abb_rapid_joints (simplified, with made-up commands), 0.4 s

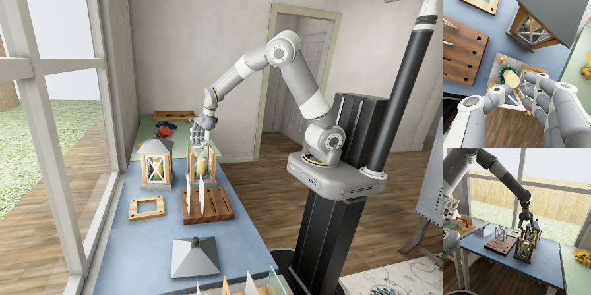R joints 11 31 -44 106 21 46 -6, 475 -431 251, 17 -21 -96, 21 -95 24, 23, tips 0 -24 176, 30 22 178, 0 22 178, -30 23 178. Torso joints 797. Base. Camera 771 648 665, -34 -87 -36, -94 34 6
MoveAbsJ [10.8,30.5,-44.1,105.9,20.7,45.6,-6.3], v10, fine, tool0;
g_MoveTo 22.8;
Set_thumb [0.0,-24.2,176.1];
Set_index [30.3,22.4,178.4];
Set_middle [0.0,21.9,178.3];
Set_ring [-30.3,22.5,178.4];
Set_torso [796.7];
Set_base [0.0,0.0,0.0];

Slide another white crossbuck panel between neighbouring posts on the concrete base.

MoveAbsJ [7.1,23.1,-39.5,114.5,19.3,37.1,-15.1], v200, fine, tool0;
g_MoveTo 23.4;
Set_thumb [0.0,-24.9,176.1];
Set_index [30.3,22.8,178.4];
Set_middle [0.0,22.3,178.3];
Set_ring [-30.3,23.1,178.5];
